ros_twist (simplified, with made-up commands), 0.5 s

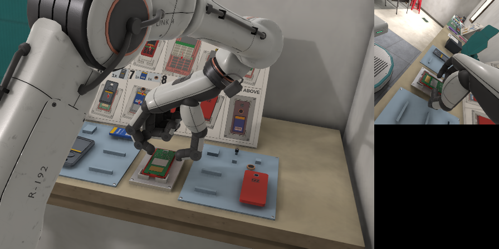R 589 -110 32, -1 2 -100, 4 100 2, 24, tips 23 34 155, 24 97 156, 9 61 101, -14 58 89, -31 56 81. Base. Camera -205 -249 486, 90 11 -42, 17 -98 10

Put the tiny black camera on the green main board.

twist: {linear: {x: 0.000, y: -0.004, z: 0.002}, angular: {x: 0.00, y: 0.00, z: 0.00}}
gripper: {position: 0.023}
thumb: {thumb_x: 0.000, thumb_y: 0.000, thumb_z: 0.000}
index: {index_x: 0.000, index_y: 0.000, index_z: 0.000}
middle: {middle_x: 0.000, middle_y: 0.001, middle_z: 0.003}
ring: {ring_x: -0.001, ring_y: -0.002, ring_z: 0.008}
little: {little_x: 0.000, little_y: 0.001, little_z: 0.002}
cmd_vel: {linear: {x: 0.000, y: 0.000}, angular: {z: 0.000}}
